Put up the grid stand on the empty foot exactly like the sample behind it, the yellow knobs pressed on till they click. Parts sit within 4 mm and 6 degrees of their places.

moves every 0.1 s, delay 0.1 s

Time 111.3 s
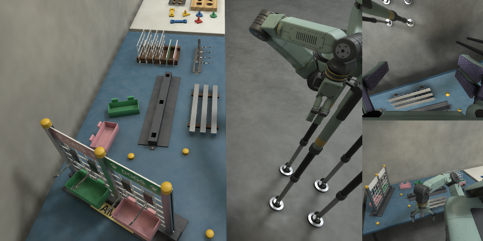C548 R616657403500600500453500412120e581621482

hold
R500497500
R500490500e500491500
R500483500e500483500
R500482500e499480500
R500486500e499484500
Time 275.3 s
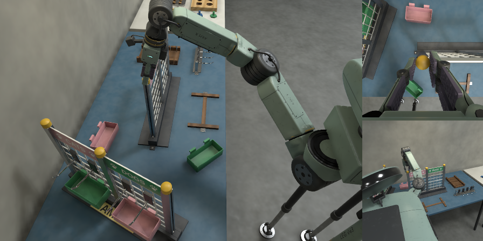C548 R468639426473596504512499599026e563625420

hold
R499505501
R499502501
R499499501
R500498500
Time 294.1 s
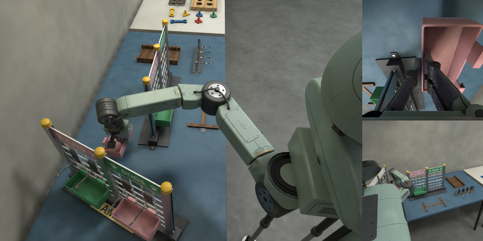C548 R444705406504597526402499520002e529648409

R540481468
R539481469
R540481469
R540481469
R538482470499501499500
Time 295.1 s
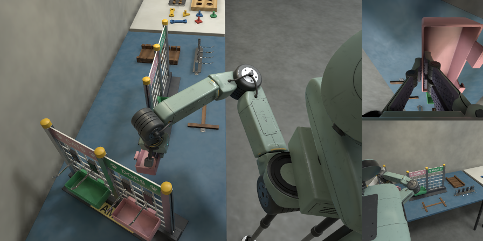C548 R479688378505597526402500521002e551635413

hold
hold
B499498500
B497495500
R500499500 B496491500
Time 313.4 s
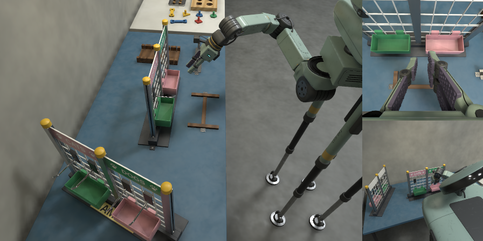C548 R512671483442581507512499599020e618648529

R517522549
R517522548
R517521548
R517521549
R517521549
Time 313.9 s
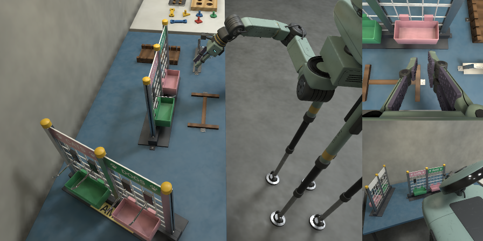C548 R521683510442581507512499599020e638662532

R517521550
R517521550
R517522549499500500500
R517522550
R517521548
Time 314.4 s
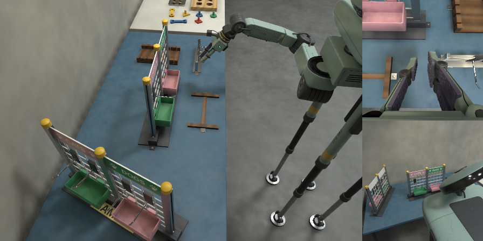C548 R531694536442581507511500599020e652673530

R517522549
R517522549
R516522549
R515521547
R512519538
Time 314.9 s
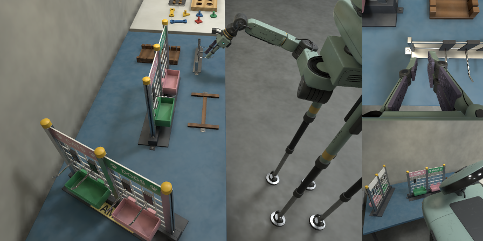C548 R540706563442582506511500599020e657680528

R508516529
R503509516
hold
R500499500
hold
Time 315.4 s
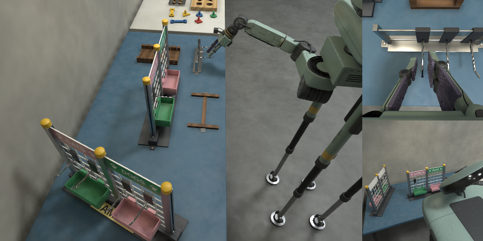C548 R544713575443582506511500599020e656683528

hold
hold
R494509501
R488517502
R485521502
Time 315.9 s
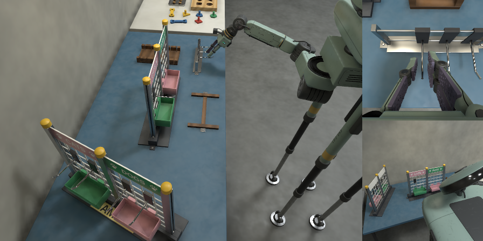C548 R542715576442582507511500599020e655683528

R487518502
R492512501500500501500
R496505500
R499502500
hold
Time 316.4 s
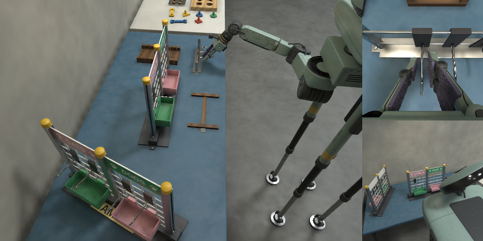C548 R538721576442581506511500599020e651687528

R500500500500500500480
hold
hold
hold
hold
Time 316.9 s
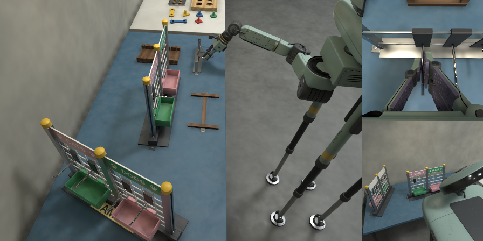C548 R538722576442581506511500599004e651687528

hold
R500498500
R500488500
R501476497
R504471487500500499500
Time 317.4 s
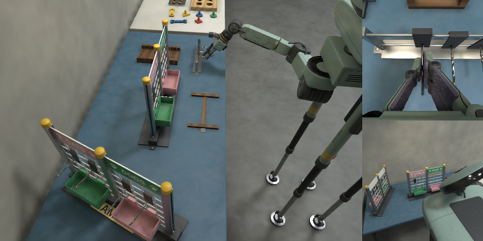C548 R538718576442581507511500599003e651686528

R508471476500500498500
R507470464e514488499
R504470456499501498500e512488499
R498473452
R492476450
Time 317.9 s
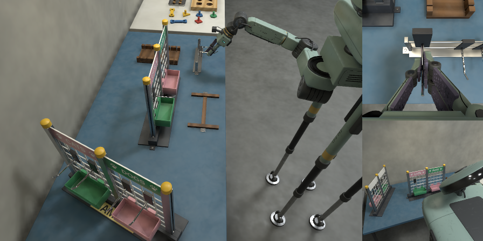C548 R540702559444583508513500599003e656679528

R486480449499500499500
R481483448
R479486450
R477486449
R476486451
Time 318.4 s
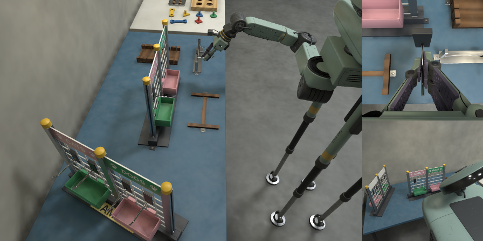C548 R530692530445583507513500599003e649669531

R475487451
R475488452
R474488452
R473487452
R473487453500500499500
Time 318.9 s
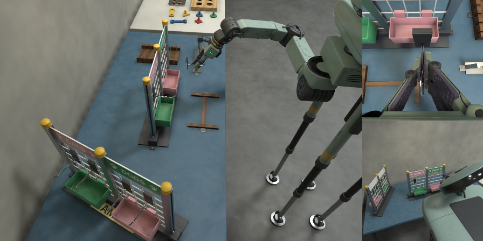C548 R517686506445583507513500599003e634661532

R473487452
R473487452500499500500e453486490
R473487453e455485487
R472487453e454483483
R471487453
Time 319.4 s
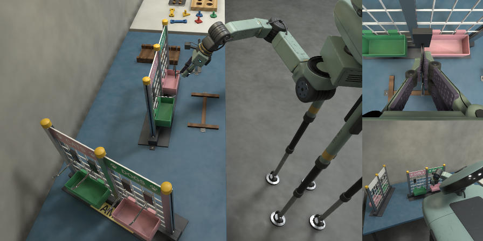C548 R500678478446584507512500599003e604649526

R473488457500499500500
R475489464
R479492473
R488496485
hold
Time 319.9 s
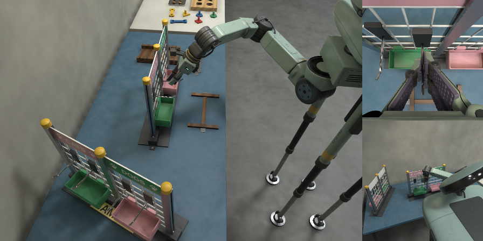C548 R489673462446584506512500599003e589643517

hold
hold
R494500501
R489500502
R489502502
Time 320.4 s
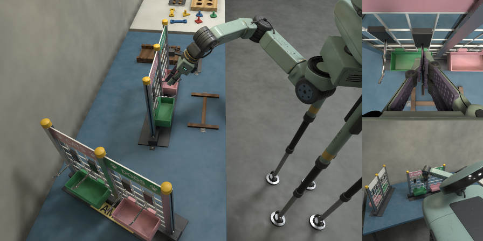C548 R487673462446584506512500599003e587643516

R491503501
R495505500
R498508500500500501500
R500509500500500502500
R501509501500500503500
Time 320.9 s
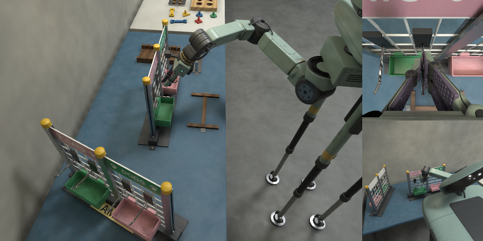C548 R484676462445583506512500599003e585645515

R501505500
R501502500500500501500
R500501500
hold
R500501500500500499514
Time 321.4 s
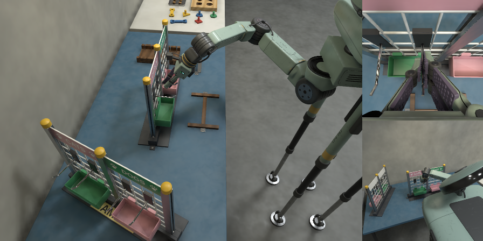C548 R484677462442582506511500599003e586646516

hold
hold
hold
R501498500
R508488499
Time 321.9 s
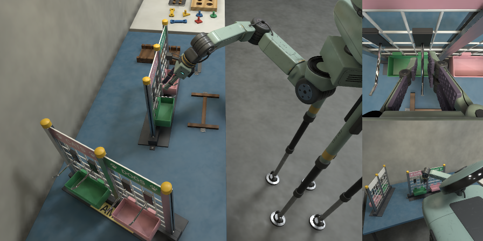C548 R484678462443582506511500599020e586646516

R516478500
R519476504
R520479511
R525482522500500501500
R530484534499500501500
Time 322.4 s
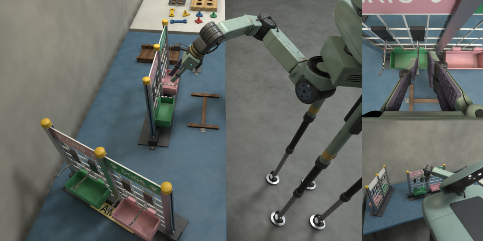C548 R495666467442581507512500599020e596641520

R531489541
R530495545499500500500
R527502547499501501500
R525508548
R522515548
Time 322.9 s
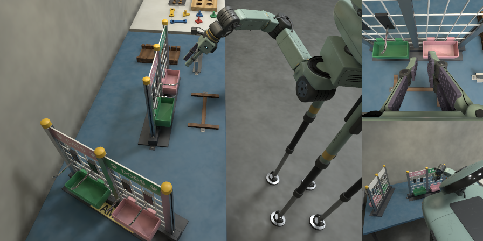C548 R511665490441580505512502599020e619649529

R520519549
R518521549
R517522548e531529504
R517523547
R517523547
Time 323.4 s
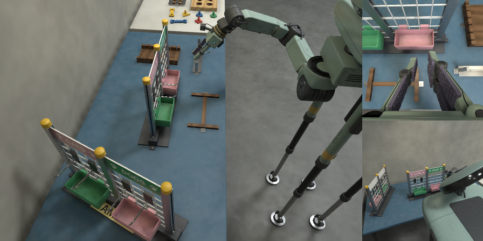C548 R520675513441581505512502599020e634661532

R517523548501500500500
R516523548
R516523549
R516522547501500499500
R517523548
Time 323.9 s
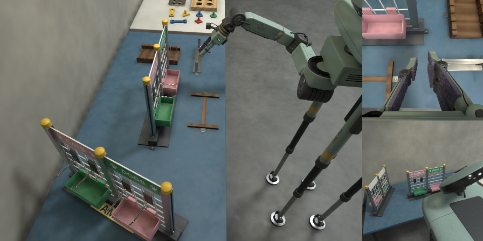C548 R530688542441581506512501599020e649674530

R516522547
R516523548
R516523548
R515522547
R516523548501500500500
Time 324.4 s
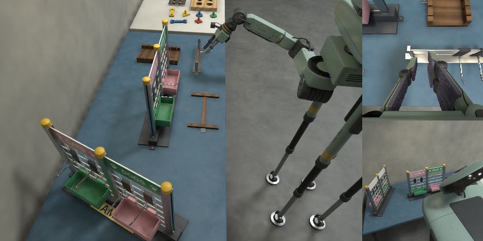C548 R538699565442581506512501599020e653680529

R515524547
R514523546
R510520537
R507516528
R503509515
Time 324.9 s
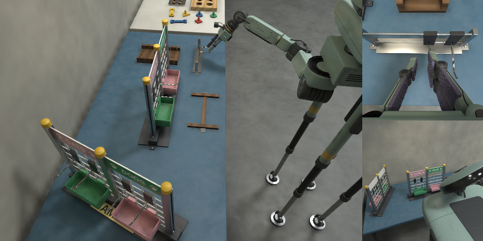C548 R546712589442581506511501599020e649684529

hold
hold
hold
R494509501
R488517502
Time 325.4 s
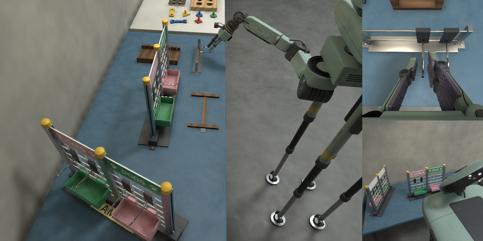C548 R546713590442581506511500599020e649684529

R485520502
R487517502501500500500
R491512501
R496506500
R499502500
